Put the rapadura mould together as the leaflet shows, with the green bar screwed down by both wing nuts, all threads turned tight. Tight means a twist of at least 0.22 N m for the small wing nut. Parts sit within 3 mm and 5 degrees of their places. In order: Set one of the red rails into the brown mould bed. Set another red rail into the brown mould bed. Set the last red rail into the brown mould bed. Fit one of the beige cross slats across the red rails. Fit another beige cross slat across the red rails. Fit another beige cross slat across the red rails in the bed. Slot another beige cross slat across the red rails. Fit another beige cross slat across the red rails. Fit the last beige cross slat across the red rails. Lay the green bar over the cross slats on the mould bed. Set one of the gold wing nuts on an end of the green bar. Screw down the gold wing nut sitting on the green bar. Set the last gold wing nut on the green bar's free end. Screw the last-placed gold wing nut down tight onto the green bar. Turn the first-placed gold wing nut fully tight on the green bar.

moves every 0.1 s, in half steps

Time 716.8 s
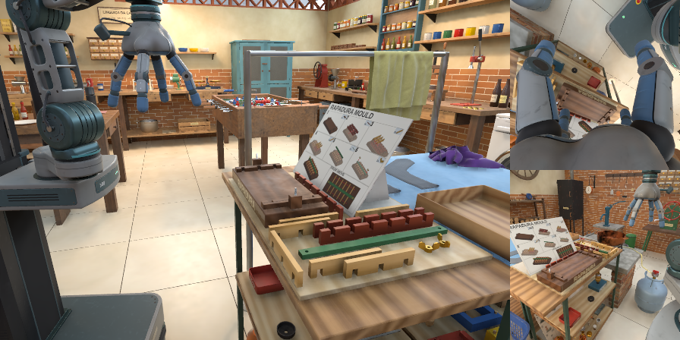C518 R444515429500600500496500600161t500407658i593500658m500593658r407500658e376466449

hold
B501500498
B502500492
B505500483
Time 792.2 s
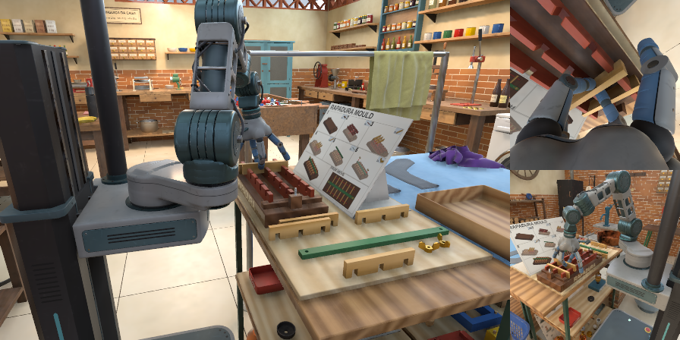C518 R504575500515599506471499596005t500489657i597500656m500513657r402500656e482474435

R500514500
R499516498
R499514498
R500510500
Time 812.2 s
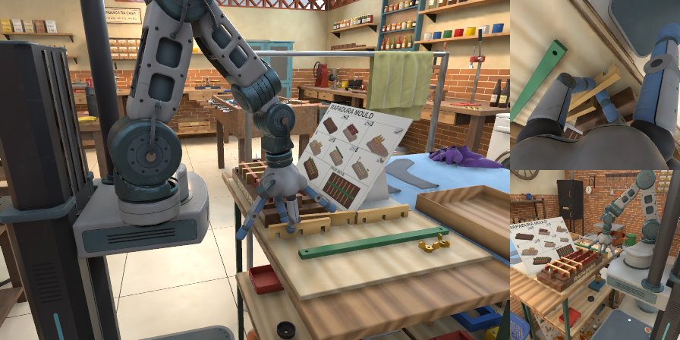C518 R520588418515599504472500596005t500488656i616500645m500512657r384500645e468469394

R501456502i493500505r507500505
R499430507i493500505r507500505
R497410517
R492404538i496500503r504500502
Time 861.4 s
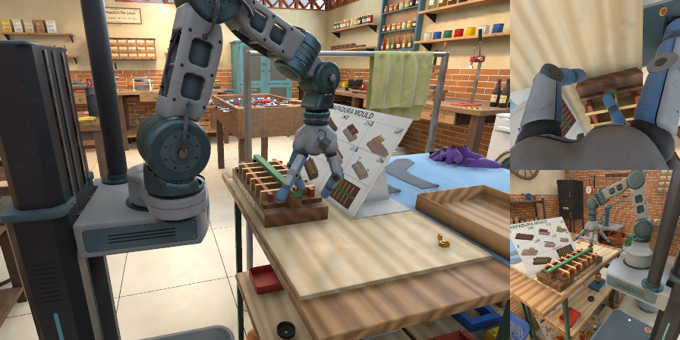C518 R535569429500600501428500570048t500466657i624500638m500532657r376500638e479468398

R457502504
R465502520m500502501
R478502531m500505501
R493502539m500507502
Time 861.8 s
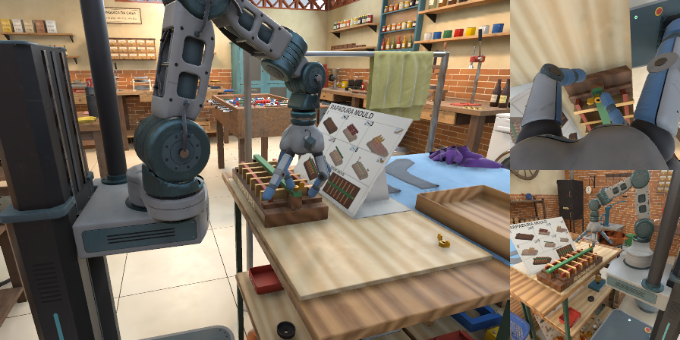C518 R528569432500600500428500569043t500466657i624500638m500527656r376500638e476467397

R508500538m500508502
R524500530m500508502
R535500520
R538500503m500503501
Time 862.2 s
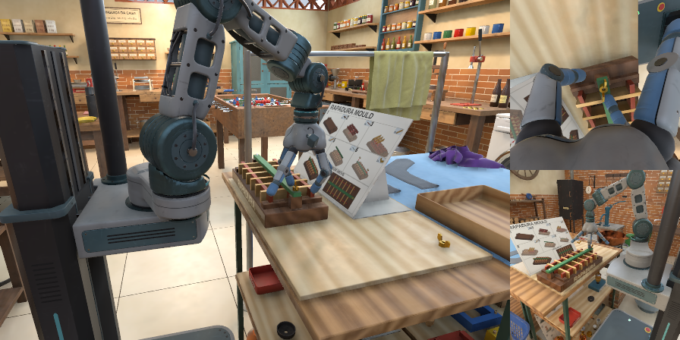C518 R532569438500600500428500569053t500466657i624500638m500537658r376500638e481468401

R537500488
R529500474m500498500
R519500466m500496499
R501500462m500494498
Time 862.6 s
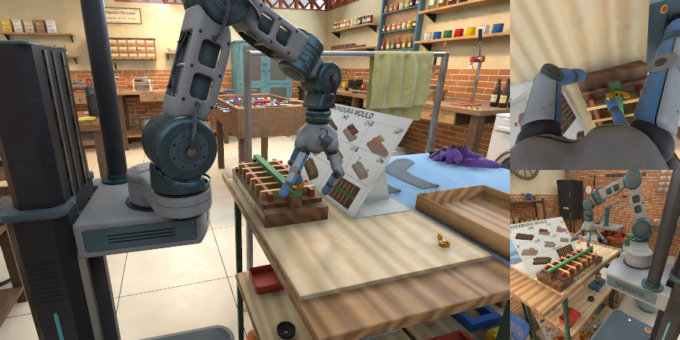C518 R537569434500600500428500569057t500466657i624500638m500542659r376500638e483469401

R485502463m500492498
R467502470m500491498
R460500482
R458502501
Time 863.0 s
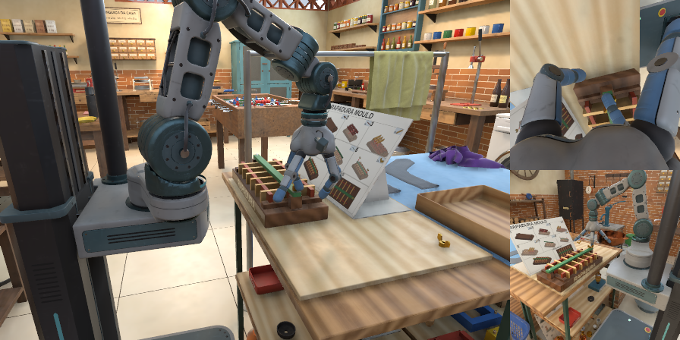C518 R533569429500600501428500570046t500466657i624500638m500530656r376500638e478468397

R463502516
R474502529m500504501
R488502538m500506501e502506513
R504502538m500507502
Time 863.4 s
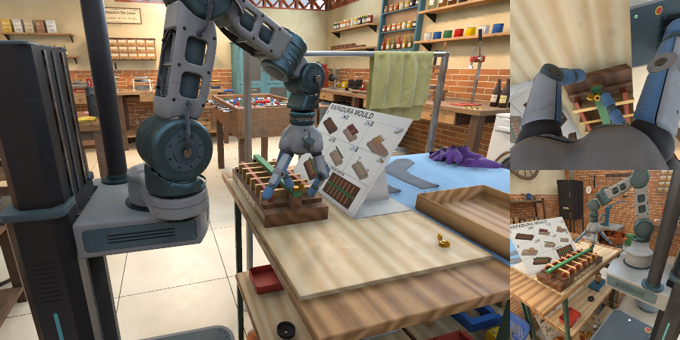C518 R528569434500600500428500569045t500466657i624500638m500529656r376500638e476468398

R514500533m500507502
R518500522m500506502
R509500509m500504501
hold
